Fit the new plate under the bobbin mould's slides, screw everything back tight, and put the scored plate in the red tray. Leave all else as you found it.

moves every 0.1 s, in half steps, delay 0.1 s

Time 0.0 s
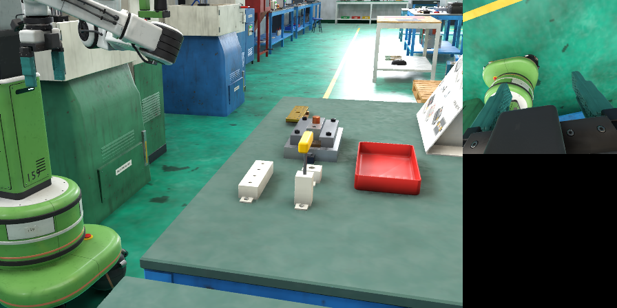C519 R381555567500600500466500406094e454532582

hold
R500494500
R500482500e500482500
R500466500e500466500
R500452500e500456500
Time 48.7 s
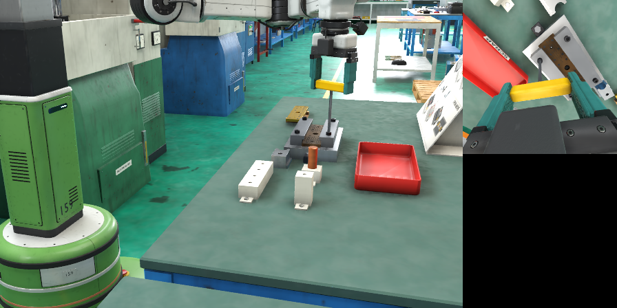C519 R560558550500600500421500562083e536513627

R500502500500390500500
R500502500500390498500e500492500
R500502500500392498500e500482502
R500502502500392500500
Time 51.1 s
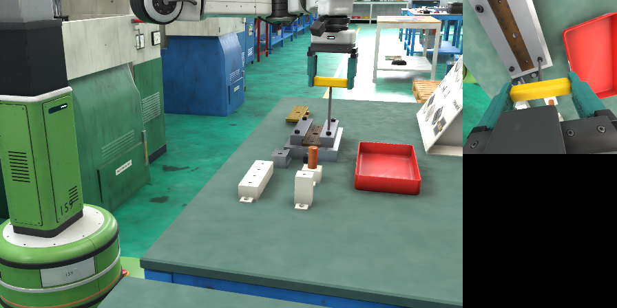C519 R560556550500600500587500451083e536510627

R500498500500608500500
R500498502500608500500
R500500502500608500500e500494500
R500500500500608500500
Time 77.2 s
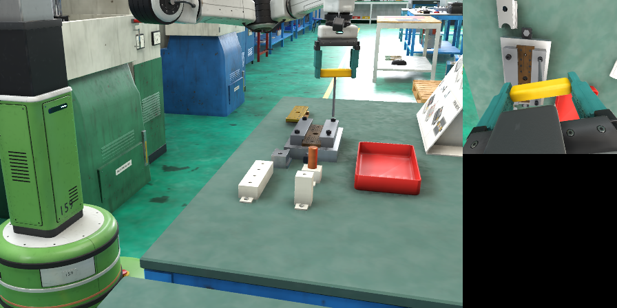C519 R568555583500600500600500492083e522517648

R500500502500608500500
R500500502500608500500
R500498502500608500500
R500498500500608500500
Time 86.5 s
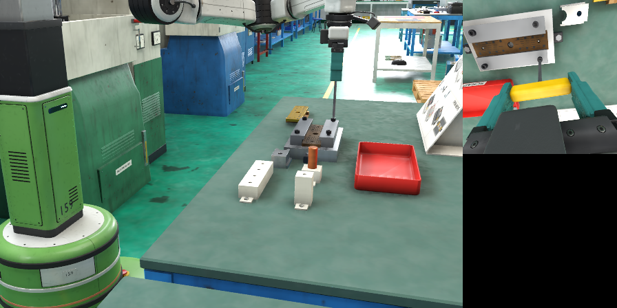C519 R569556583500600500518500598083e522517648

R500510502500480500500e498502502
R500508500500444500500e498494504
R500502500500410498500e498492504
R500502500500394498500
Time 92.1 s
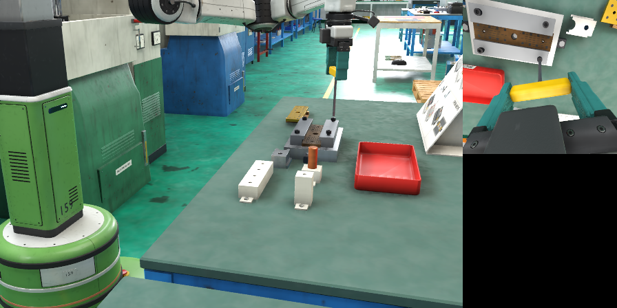C519 R569555584500600500490500599083e522517648

R498498500500524500500
hold
R500500500
hold
R500504500
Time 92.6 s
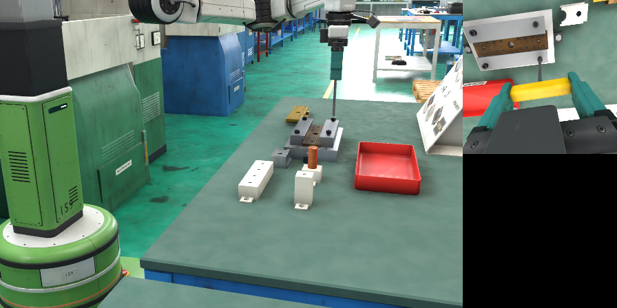C519 R569555583500600500519500598083e522517648

R498508500e500496500
R498512500500492500500e500496500
R500512500500478500500
R500508500500444500500
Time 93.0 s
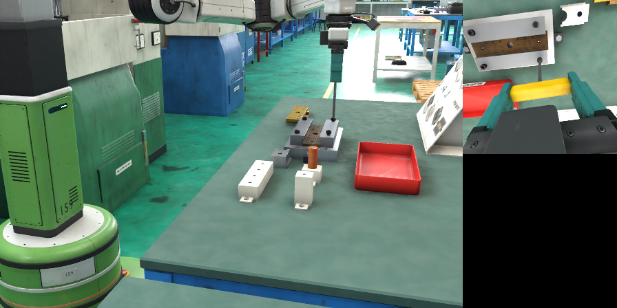C519 R569557583500600500516500599083e522516649

R500502500500410500500e500500500
R500502500500394500500e498494504
R500502500500390500500
R500502500500390500500
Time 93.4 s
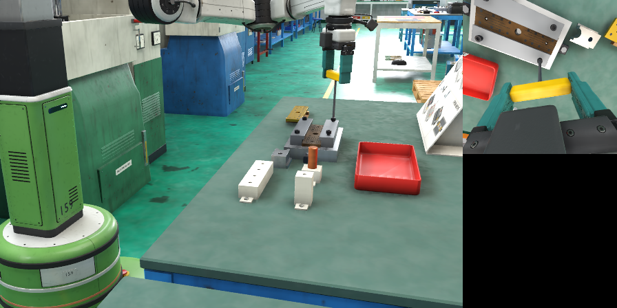C519 R569557584500600500460500592083e521517649

R500502500500390500500e500498500
R500502500500390500500
R500502500500390500500e500500500
R500502500500392500500
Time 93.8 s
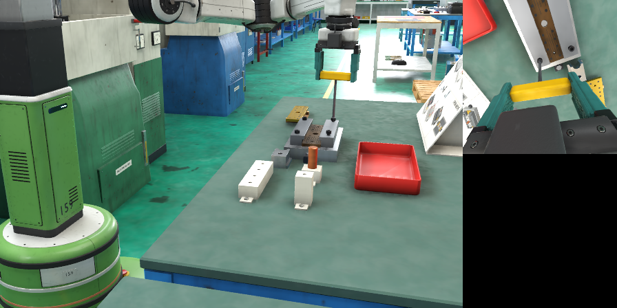C519 R569557584500600500406500533083e521517649

R500502500500392500500e498494504
R500502500500390500500
R498502500500390500500
R498502500500390500500e498502502
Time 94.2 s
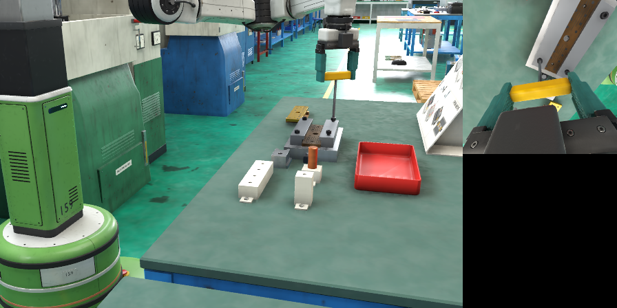C519 R569557584500600500411500455083e521517649

R500502500500390500500e498492504
R500502500500390500500
R500502500500392500500e502508496
R498502500500392500500e500500500
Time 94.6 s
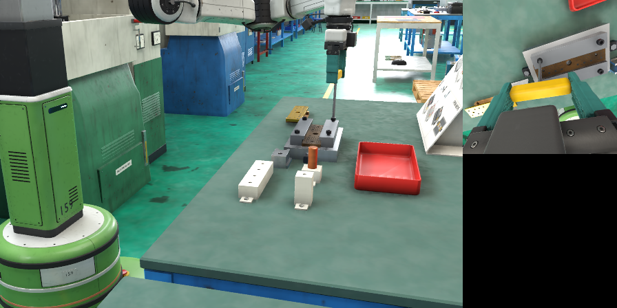C519 R569557584500600500472500404083e521517649

R498502500500390500500e500496500
R500502500500390500500
R500502500500390500500e502508496
R500502500500390500500e498496504
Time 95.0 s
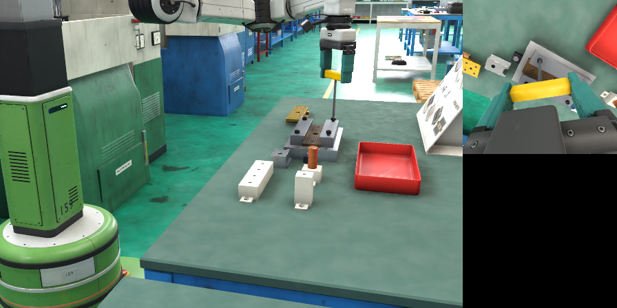C519 R569557584500600500551500414083e521517649

R498502500500392500500
R500502500500392500500e500502500
R500502498500392500500
R500502500500390500500e500498500
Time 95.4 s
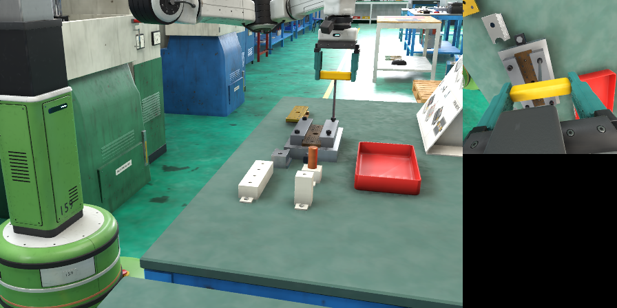C519 R569557584500600500595500468083e521517649

R500500500500400500500
R500492500500450500500
R500482500500508500500
R498482500500558498500
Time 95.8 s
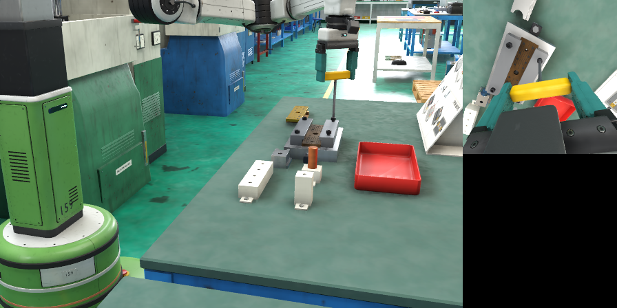C519 R569557584500600500592500540083e521517648

R498494500500592500500e502506496
R500500500500606500500
R500498500500606500500
R500498500502606500500
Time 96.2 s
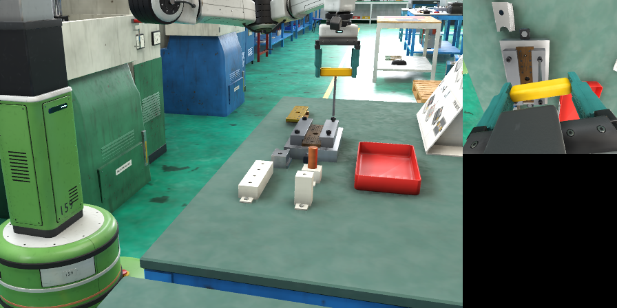C519 R569555584500600500598500483083e522518648

R500500500502608500500
R500500500500608500500
R500498502500608500500
R500498502500608500500
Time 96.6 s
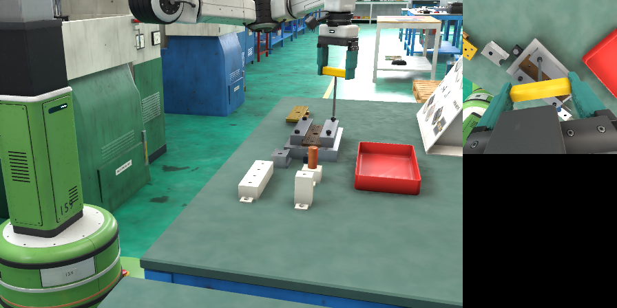C519 R569555584500600500556500417083e522517648

R500498500500608500500
R500498500500608500500
R500500500500608500500
R500500500500606500500
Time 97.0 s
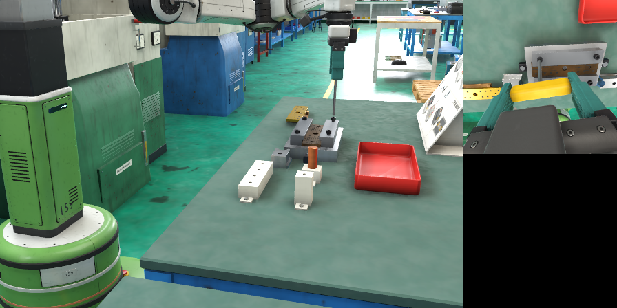C519 R569555584500600500479500402083e522517648

R500500500500606500500
R500498500500608500500
R500498500500608500500
R500498498500608500500e502508496
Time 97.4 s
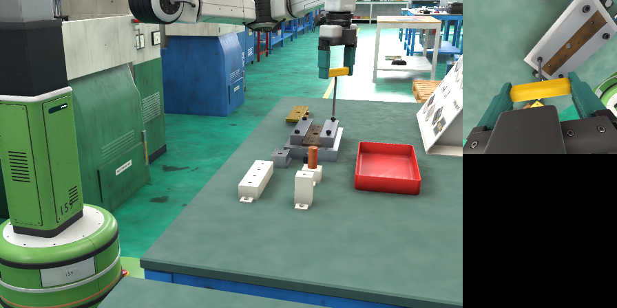C519 R569555584500600500415500447083e522516649

R500500498500608500500
R500500500500608498500
R500500500500608498500
R500498500500608500500
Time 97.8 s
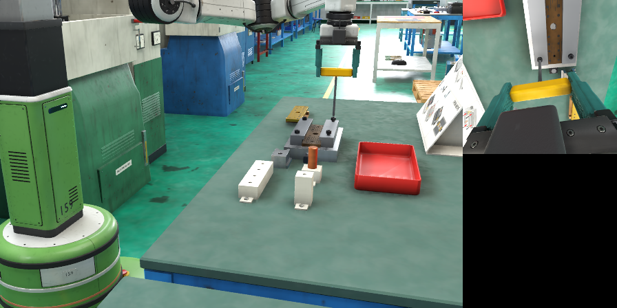C519 R569555584500600500403500525083e522517648

R500498500500608500500
R498498500500608500500
R498500498500608500500
R500500498500608500500e500506500
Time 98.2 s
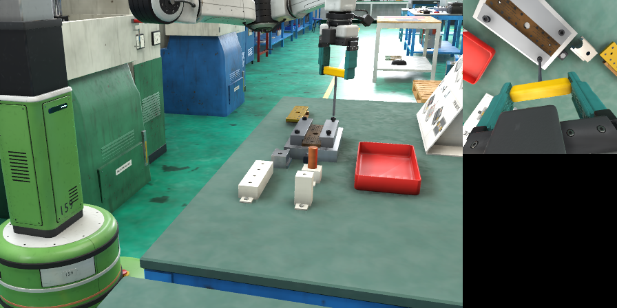C519 R569555584500600500451500587083e522517648

R500498500500600500500
R498498500500562500500
R498498500500522500500
R500500500500504500500
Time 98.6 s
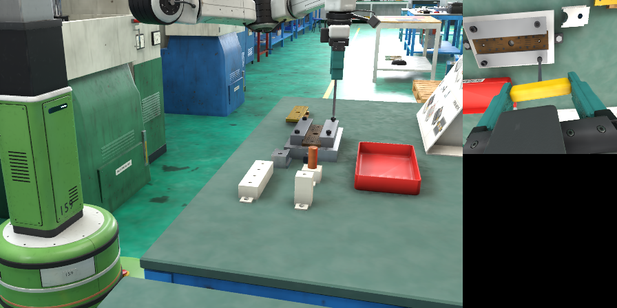C519 R569555583500600500516500599083e522517648

hold
hold
R500502500
R500508500
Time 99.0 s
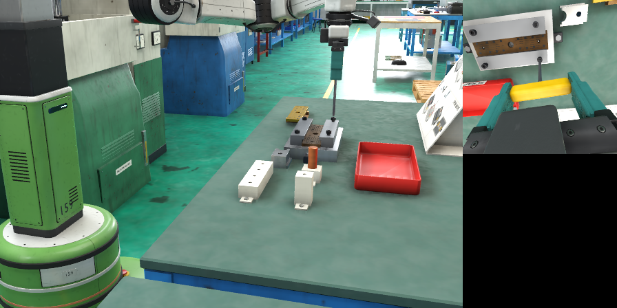C519 R569555583500600500518500598083e522517648

R500512500500494500500e498500502
R500510500500480500500e498490504
R500506500500444500500e496496506
R500502500500410498500
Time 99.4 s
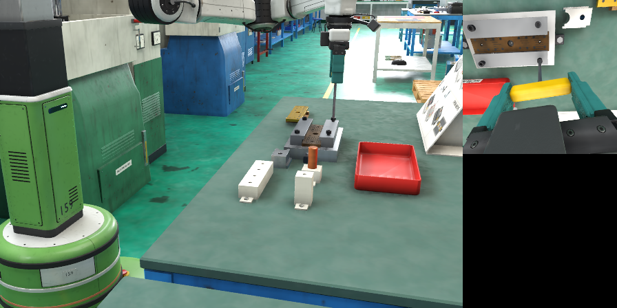C519 R569557583500600500511500599083e522517648

R500500500500394498500e498504502
R500502500500392500500e500498500
R500502500500392500500
R500502500500390500500e502506496
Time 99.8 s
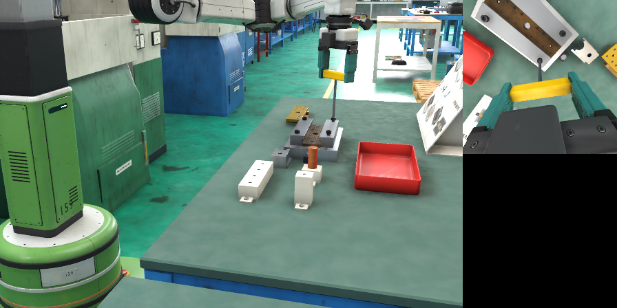C519 R569557584500600500442500581083e521517649

R500500500500390500500e500500500
R500500500500392500500e498494504
R500502500500392500500
R500500500500390500500e502506496
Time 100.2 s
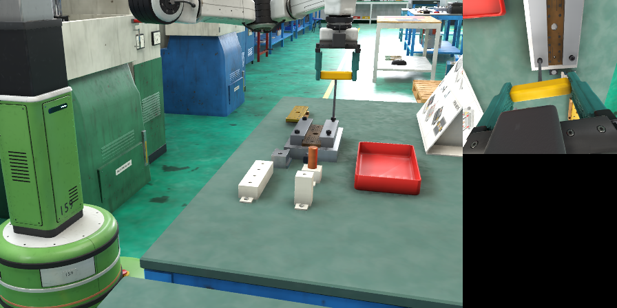C519 R569557584500600500400500504083e521517649

R500500500500390500500e500498500
R500500500500392500500e498494504
R498502500500392500500
R498502500500392500500e500510498
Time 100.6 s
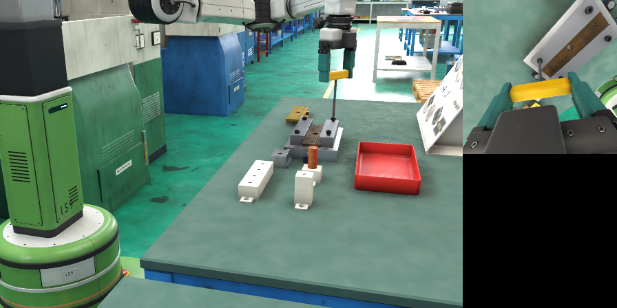C519 R569557584500600500422500437083e521517649

R500502500500392500500e500498500
R500502500500390500500e498494504
R500502500500390500500
R498502500500392500500
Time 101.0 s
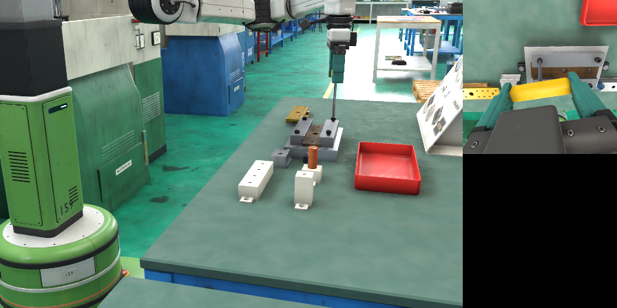C519 R569557584500600500503500400083e521517649

R500500498500392500500e500498500
R500500498500390500500e500490502
R500502500500390500500
R498502500500392498500e498502502
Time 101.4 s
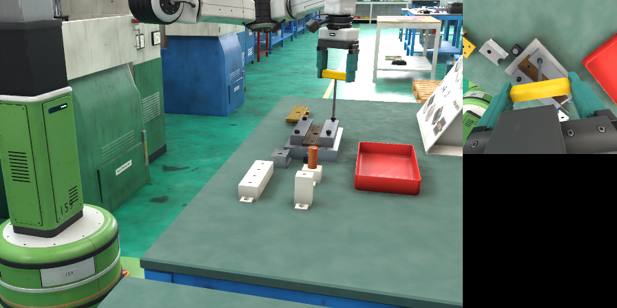C519 R569557584500600500575500434083e521517649

R500502500500392498500e500496500
R500502500500392500500
R500502498500392500500e502508496
R500502498500398500500e498494504
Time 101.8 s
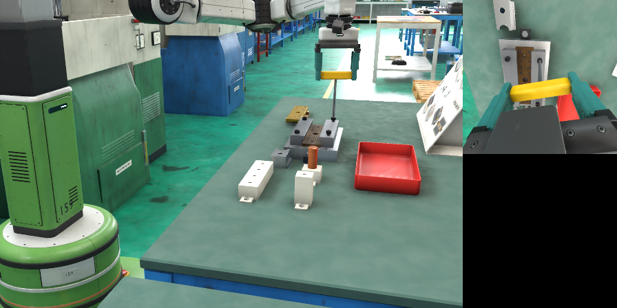C519 R569557584500600500600500508083e521517648

R500502500500436500500
R500502500500476498500
hold
hold
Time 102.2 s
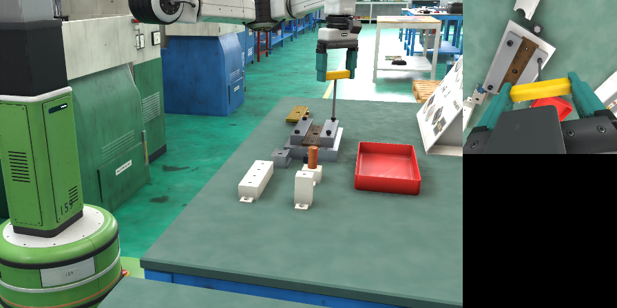C519 R569557583500600500589500546083e522516649

R500490500500516500500e500502500
R498480500500530500500e500504500
R490470502500536500500e502504496
R480470504500538500500
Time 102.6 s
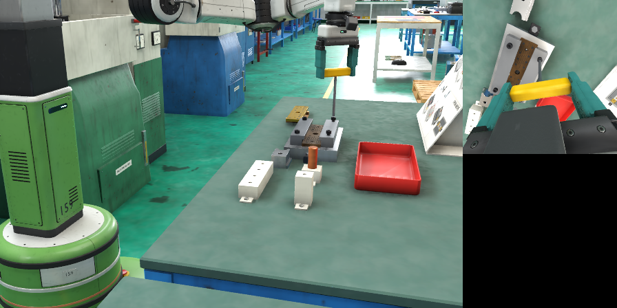C519 R568554584500600500594500533083e522517648

R458482509500538500500
R438494517500538500500
R430502519500538500500
R434508517500538502500e463498535
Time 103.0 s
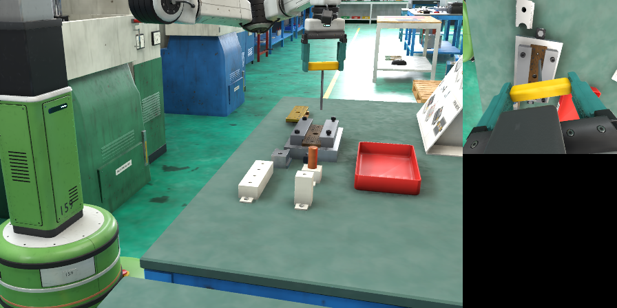C519 R560551586501600500600499509083e518518652

R454520511500540502500e470494529
R474524506500544502500
R490518502500566502500
R498506502500590500500
